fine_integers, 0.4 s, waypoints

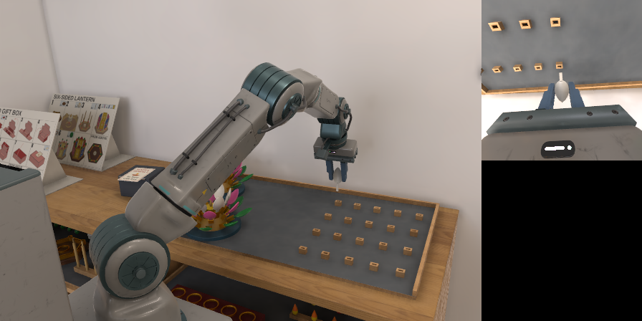R 746 -132 103, 33 2 -94, -5 100 0, 27. Base. Camera -364 -496 568, 80 50 -33, 51 -86 -5
74639,-13233,10276,-747,28027,138,2651,0,0,0

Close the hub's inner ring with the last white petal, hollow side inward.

68989,-7188,12680,-6295,27871,847,2323,-2,0,-1
